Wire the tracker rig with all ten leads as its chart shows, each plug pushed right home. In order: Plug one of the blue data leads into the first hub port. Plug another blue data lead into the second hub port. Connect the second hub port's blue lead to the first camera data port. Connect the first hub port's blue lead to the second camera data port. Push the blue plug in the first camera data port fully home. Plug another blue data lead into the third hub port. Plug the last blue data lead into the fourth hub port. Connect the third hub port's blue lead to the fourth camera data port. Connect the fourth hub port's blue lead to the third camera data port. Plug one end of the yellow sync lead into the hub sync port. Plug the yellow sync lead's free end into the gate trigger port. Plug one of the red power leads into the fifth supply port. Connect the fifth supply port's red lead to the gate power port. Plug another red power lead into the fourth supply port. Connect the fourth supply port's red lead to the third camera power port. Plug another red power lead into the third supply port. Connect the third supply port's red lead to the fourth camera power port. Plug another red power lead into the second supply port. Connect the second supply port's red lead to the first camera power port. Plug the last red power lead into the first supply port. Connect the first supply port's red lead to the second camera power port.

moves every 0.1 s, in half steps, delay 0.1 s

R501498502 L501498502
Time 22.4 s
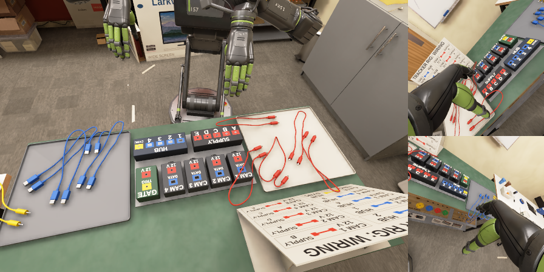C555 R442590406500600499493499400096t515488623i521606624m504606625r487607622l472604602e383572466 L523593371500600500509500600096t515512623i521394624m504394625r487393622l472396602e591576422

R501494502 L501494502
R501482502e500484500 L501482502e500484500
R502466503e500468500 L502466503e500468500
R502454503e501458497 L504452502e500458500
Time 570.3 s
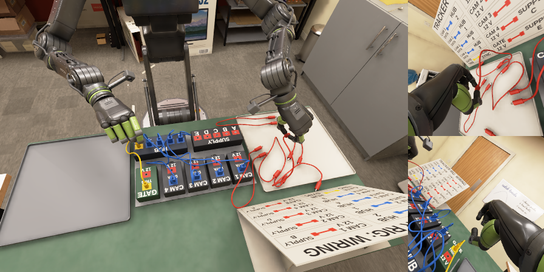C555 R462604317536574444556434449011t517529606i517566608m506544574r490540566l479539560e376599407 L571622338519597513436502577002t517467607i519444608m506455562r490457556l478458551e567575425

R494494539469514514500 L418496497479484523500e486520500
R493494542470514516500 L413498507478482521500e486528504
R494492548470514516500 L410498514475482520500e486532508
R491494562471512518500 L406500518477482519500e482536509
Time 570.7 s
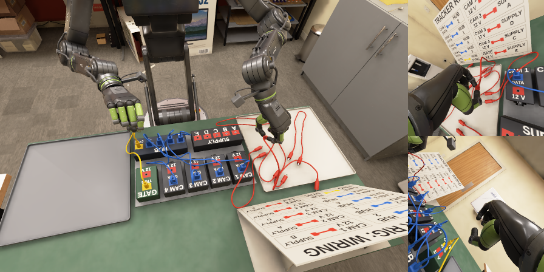C555 R460602326520560423558429460011t517529606i517566608m506544574r490540566l479539560e383614424 L550622336499600495425503567002t517467607i519444608m506455562r490457556l478458551e564581426

R488492571474510519500 L404498520477482519500e477536505
R488494561481508514500 L404500520474484519500e472538503
R491496543487506510500 L406500518474484519500e464538503
R495496522493502507500 L403500518474482516500e458540500
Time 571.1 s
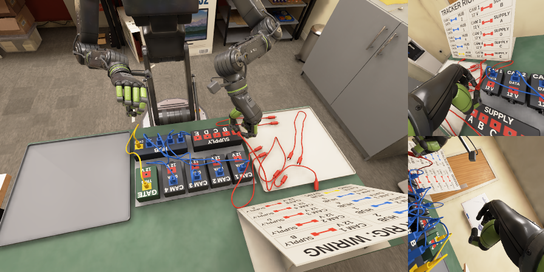C555 R457601338509549413563430467011t517529606i517566608m506544574r490540566l479539560e385619437 L531622339488597477418503557002t517467607i519444608m506455562r490457556l478458551e560587427

R500498507 L405502517473482514500e452540499
R501500502500500500500 L413512519473482514500e452542506
L425520520472482515500e455542514
L444534520472482512500e463544523
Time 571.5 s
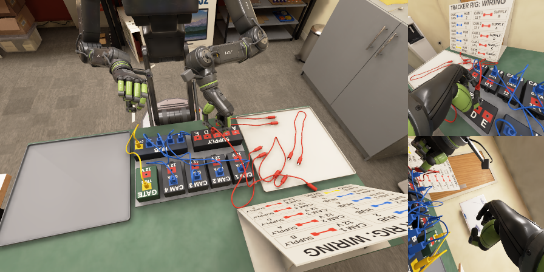C555 R457601340506546411565431468011t517529606i517566608m506544574r490540566l479539560e385620440 L511623341481588456411503545002t517467607i519444608m506455562r490457556l478458551e550596428

L462544519474484511500e470540528
L478538514479488508500
L487526510486492504500
R500498500 L494512506492496503500
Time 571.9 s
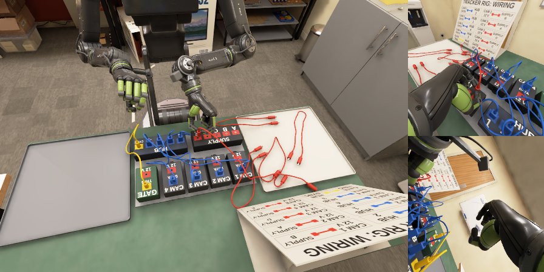C555 R457601341506546412565431468011t517529606i517566608m506544574r490540566l479539560e386620440 L501631344481576437405503532002t517467607i519444608m506455562r490457556l478458551e542605434

hold
L501498502
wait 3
R500498504
R502498503
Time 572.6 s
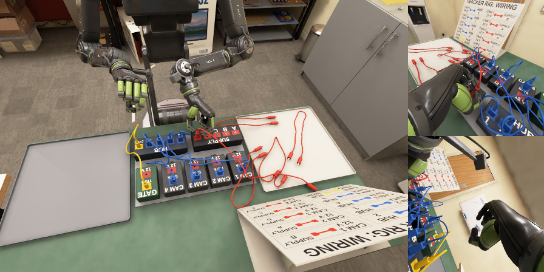C555 R457601340506546412565431468011t517529606i517566608m506544574r490540566l479539560e385620440 L501633345481574436405503531002t517467607i519444608m506455562r490457556l478458551e542606434

L502498503
hold
L501498502
hold
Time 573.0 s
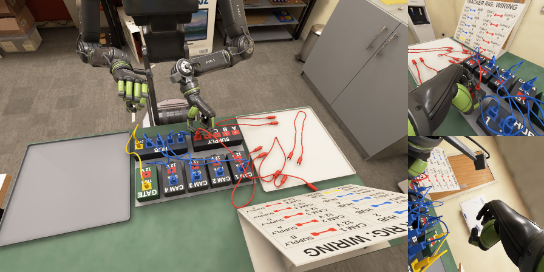C555 R457601340506546412565431468011t517529606i517566608m506544574r490540566l479539560e386620440 L501633345481574436405503531002t517467607i519444608m506455562r490457556l478458551e542606434

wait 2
R499484503500498500500 L498496508489500502500
R500470500503494501500 L500496514482498504500
R500462496507486503500 L500498512486498504500
R500458493509478504500
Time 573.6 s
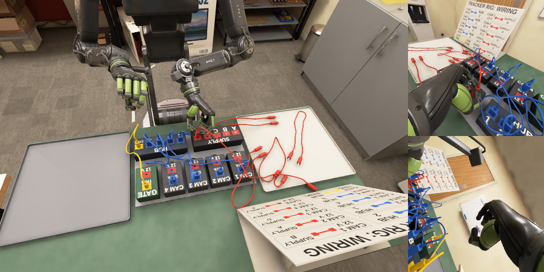C555 R457598340508547412565431469011t517529606i517566608m506544574r490540566l479539560e383618437 L501632346480569431405503530002t517467607i519444608m506455562r490457556l478458551e543607437

R497460488513474506500
R497464488514470508500
R499464487512466509500
R499466487512466509500
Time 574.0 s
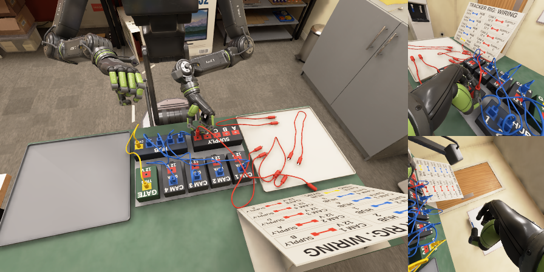C555 R457590338521555419574437477011t517529606i517566608m506544574r490540566l479539560e367603419 L501632346480568429405503530002t517467607i519444608m506455562r490457556l478458551e543608437

R503470482512468512500 L502498503
R506472475512470512500
R509480466509474511500
R515490460506478510500
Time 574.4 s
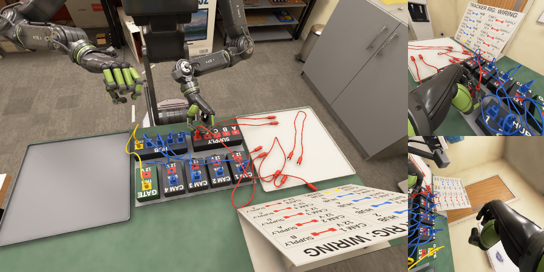C555 R459585334534564431583445490011t517529606i517566608m506544574r490540566l479539560e356578405 L501632346480568429405504530002t517467607i519444608m506455562r490457556l478458551e543608438

R519496458504482510500
R520496452504484510500e535462457
R526496444503480512500e556506458
R533498440503476512500e578528454
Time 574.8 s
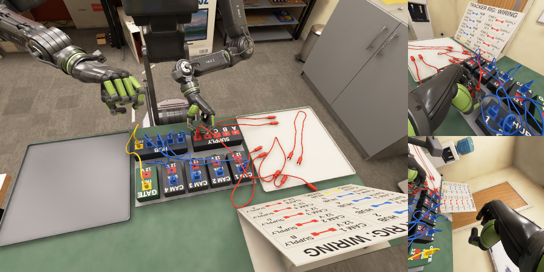C555 R462584324538569439588453501011t517529606i517566608m506544574r490540566l479539560e360563395 L501632346480568429405504530002t517467607i519444608m506455562r490457556l478458551e543608438

R537500435501476513500
R537502430500476514500
R537504430498476515500
R530516439498480515500
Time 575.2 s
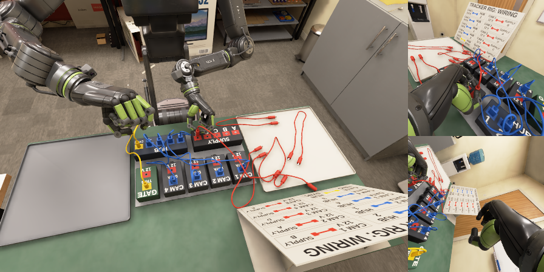C555 R469585309541574447591462517011t517529606i517566608m506544574r490540566l479539560e379567385 L501632346480568429405503530002t517467607i519444608m506455562r490457556l478458551e543608437

R524526452498484513500
R514532473499490506500
R505530490499496503500
R496520498
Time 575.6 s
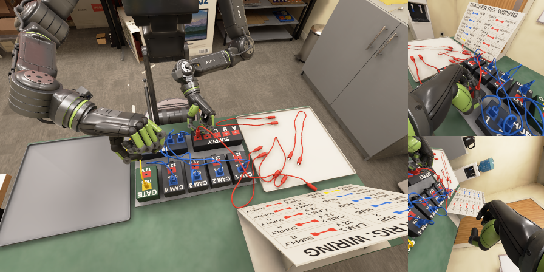C555 R475591298542577453590469529011t517529606i517566608m506544574r490540566l479539560e402564379 L501632346480568429405503530002t517467607i519444608m506455562r490457556l478458551e543608438

hold
hold
hold
hold
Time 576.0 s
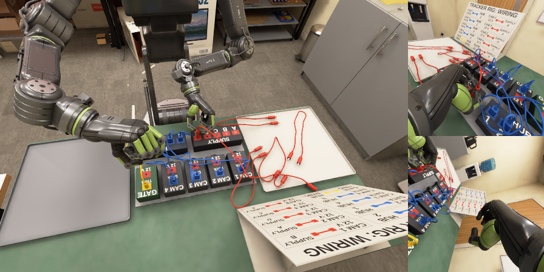C555 R475593298541578452591470529011t517529606i517566608m506544574r490540566l479539560e402564379 L501632346480568429405503530002t517467607i519444608m506455562r490457556l478458551e544608438

hold
L501500502508508505500
L503504501514516510500
L503504501516518514500
R502498503 L503502501515516512500e527484498
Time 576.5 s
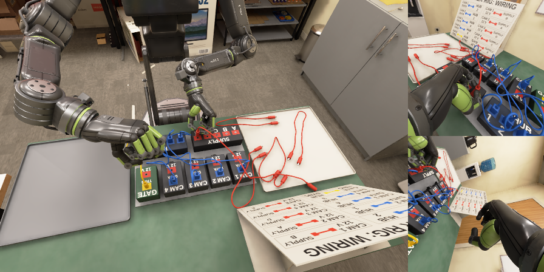C555 R475593298541578452591470529011t517529606i517566608m506544574r490540566l479539560e402564379 L501634346472571436407496537002t517467607i519444608m506455562r490457556l478458551e546607438

L501498502510510508500
L501498502504504502500
hold
hold
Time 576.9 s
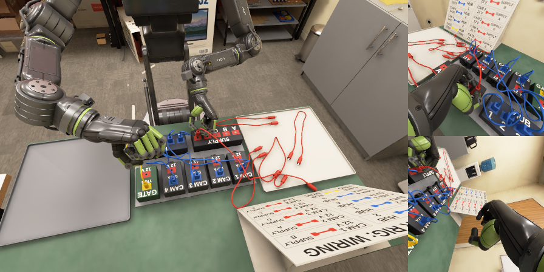C555 R475593298541578452591470529011t517529606i517566608m506544574r490540566l479539560e403564379 L501634346464573442410490542002t517467607i519444608m506455562r490457556l478458551e550605438

L499500503498496497500
L499502503496492493500
L498504504492490491500t503486492i503514491
L498506504490488487500
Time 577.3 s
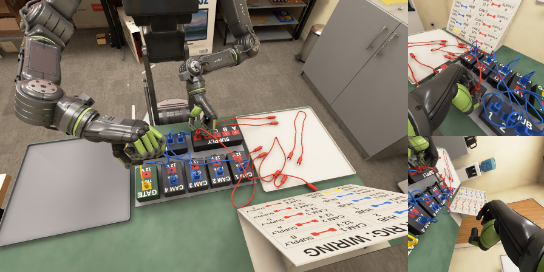C555 R475593298541578452591470529011t517529606i517566608m506544574r490540566l479539560e403564379 L501635346470573438408495538002t517467607i519444608m506455562r490457556l478458551e547606438

L498506504491488489500
L499508503495492491500
L500512504t501485492
L500514504501500497500
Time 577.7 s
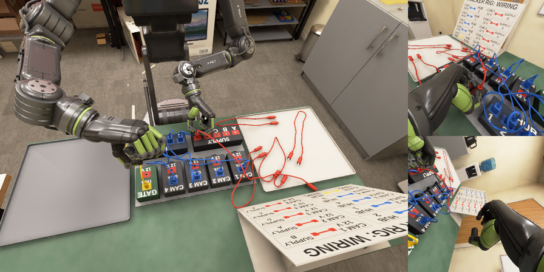C555 R475593298541578452591470529011t517529606i517566608m506544574r490540566l479539560e403564379 L501636346479572433406502533000t519462605i520450604m506455562r490457556l478458551e544607437

L501506502t500490495i502508496
R500496504 L501502502t498500502i499499503m500502512r500503510l501503509
Lt498499502
Lt499497501r500502509
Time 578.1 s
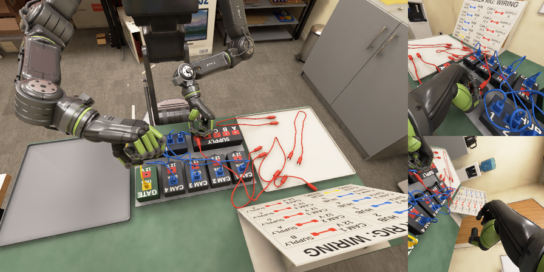C555 R475593298541578452591470529011t517529606i517566608m506544574r490540566l479539560e403564379 L501638347479572434406503533000t518461606i519449607m507457568r490459560l479461555e544608438

Lt500499499i500501500
Lt501496498i501504498m500500497r500499498l500499498
Lt500498498i500503498r500500497l501500497
Li500503499l501500497
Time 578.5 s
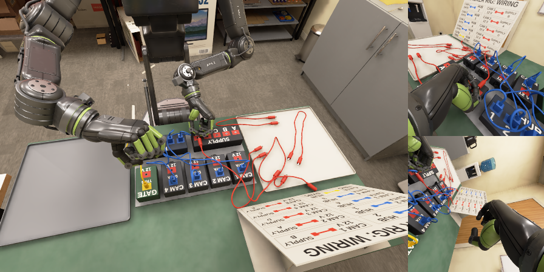C555 R475593298541578452591470529011t517529606i517566608m506544574r490540566l479539560e402564379 L501638347479572434406503533000t518461606i519449607m507457572r490459565l479461558e544608438

Lm500500497r500500497l500499498
Lm500500498l500499499
L499494503t500499499i500500499r500499499
L500488504t500505501i499493500m500500502r500500502l500500502
L501478506502498499500t500510500i498486500m499500505r500501503l500501503
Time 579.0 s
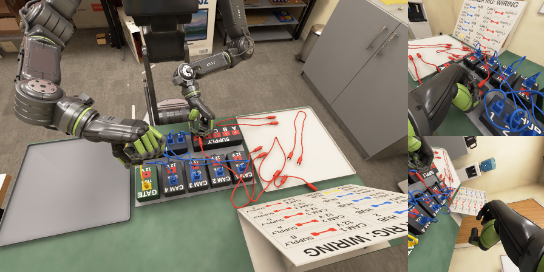C555 R475593298541578452591470529011t517529606i517566608m506544574r490540566l479539560e402564379 L501637347479572434406503533000t517462606i519448607m507457569r490459562l479460556e544608438

L501468506504496500500t500511500i498485500r500501503
L499464503511492498500i499490500m500500502r500500502l500500502
L498462501516486495500m500500501r500500502
L498460497520480495500
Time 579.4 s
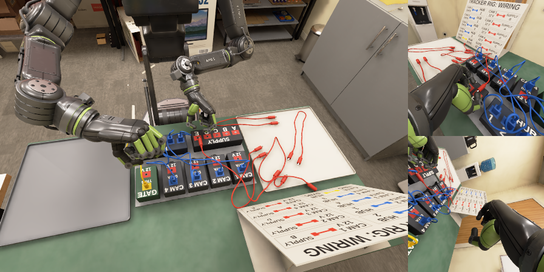C555 R475593298541578452591470529011t517529606i517566608m506544574r490540566l479539560e402564379 L501630347485577438404503527012t517472606i518433607m506457574r490460565l478461559e541607434

L496462498523478495500r500500501
L496462498524478497500e457472449
L498462497525478499500l501500500
L492458491521480499500e420496477
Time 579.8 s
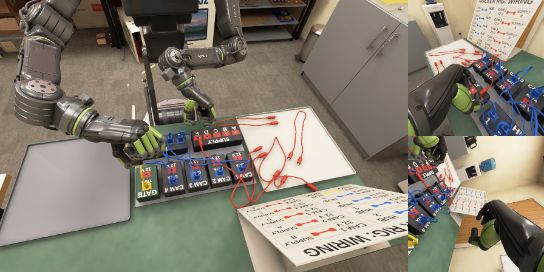C555 R475593298541578452591470529011t517529606i517566608m506544574r490540566l479539560e402564379 L501624347495586449401501513013t517473606i518433607m506457574r490460566l478461559e534603426

L495468496519482500500e378528512
L500480504519484500500e381522517
L502484503516486499500e414502506
L501488502509490499500e439492500
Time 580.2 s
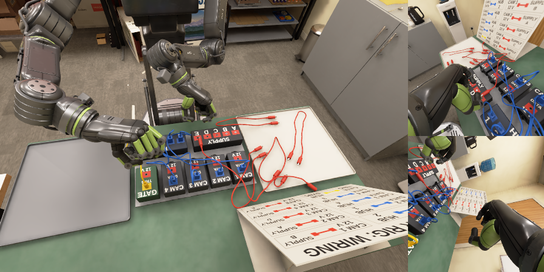C555 R475593298541578452591470529011t517529606i517566608m506544574r490540566l479539560e402564379 L500617346500593464400499499013t517473606i518433607m506457574r490460566l479461559e509604425

L504494502504494500500e465494500
L504496502502498499500
hold
hold
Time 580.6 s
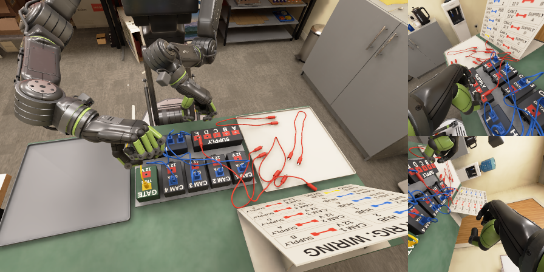C555 R475593298541578452591470529011t517529606i517566608m506544574r490540566l479539560e402564379 L501617346501594466400500497013t517473606i518433607m506457574r490460566l479461559e505604425

L501498502
B501505494
B503516482
B505528469
B508539457
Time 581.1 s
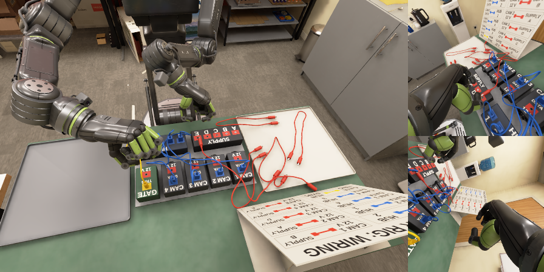C555 R472593297540578451591469527011t517529606i517566608m506544574r490540566l479539560e403564380 L499616345501594466400501499013t517473606i518433607m506457574r490460566l479461559e506604424

B510548447
B512555439
B513559433
B514562430
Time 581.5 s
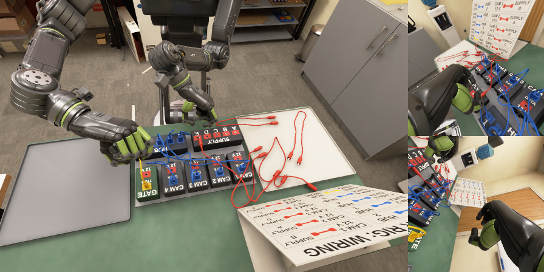C555 R467593297532578446595470513011t517529606i517566608m506544574r490540566l479539560e410564389 L501617340495594466401500515013t517473606i518433607m506457574r490460566l479461559e519604417

B514562430
B513559434
B512554439
B510547447
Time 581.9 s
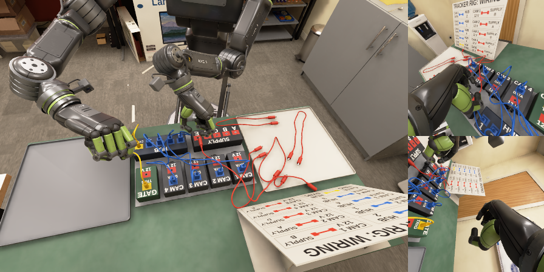C555 R455593298518578440595470490011t517529606i517566608m506544574r490540566l479539560e422564402 L498617332487594468407500537013t517473606i518433607m506457574r490460566l479461559e534604401

B508538457
B505528469
B503516482
hold
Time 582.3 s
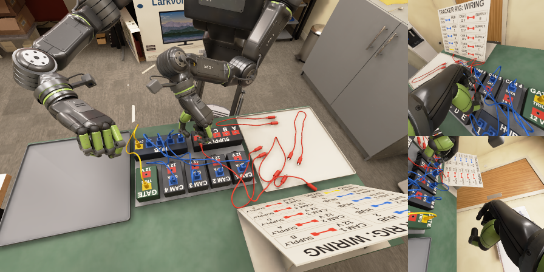C555 R450593299511578438593470480011t517529606i517566608m506544574r490540566l479539560e427564406 L497617328484594470412500547013t517473606i518433607m506457574r490460566l479461559e539604395

hold
hold
hold
hold
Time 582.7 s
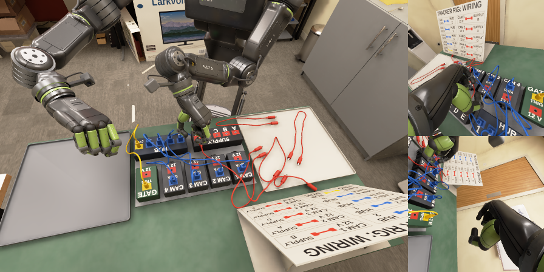C555 R448593300511578438593470479011t517529606i517566608m506544574r490540566l479539560e428564407 L495617329484594470412500548013t517473606i518433607m506457574r490460566l479461559e539604394

L510500482500506500500e512494481
L514500466502512499500e526488463
L520500448503520498500e542482446
L523502439505528497500e555480440
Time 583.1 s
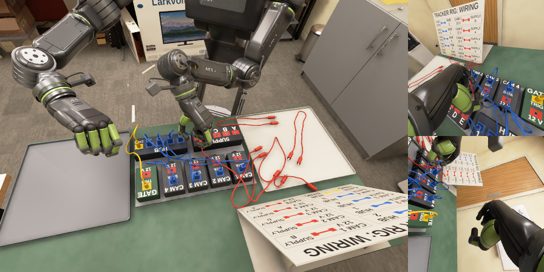C555 R449593300511578438593470479011t517529606i517566608m506544574r490540566l479539560e428564406 L497617325483594471415500552013t517473606i518433607m506457574r490460566l479461559e542603390

R502498503 L524504448507534496500e556484449
L521504466507536496500e549492469
L518502480505536497500e543498483
L516502488505536497500e539502487
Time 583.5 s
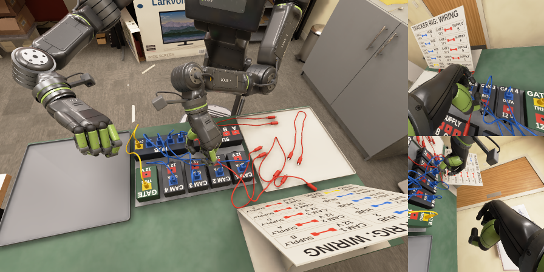C555 R449593300511578438593470479011t517529606i517566608m506544574r490540566l479539560e428564407 L501618314480596480430500571013t517473606i518433607m506457574r490460566l479461559e554600380

L512504493504536495500e537504491
L510504496504536495500e535504492
L507502503502536496500e535504495
L505502509502536496500
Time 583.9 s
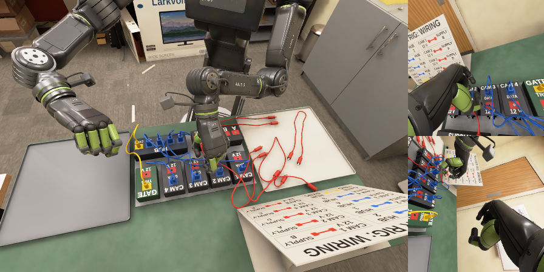C555 R449593300511578438593470479011t517529606i517566608m506544574r490540566l479539560e428564407 L503620312480597490455500589013t517473606i518433607m506457574r490460566l479461559e564601378

L504500510501536497500
L505500509501536497500
L505500509501536497500
L504502510501536494500
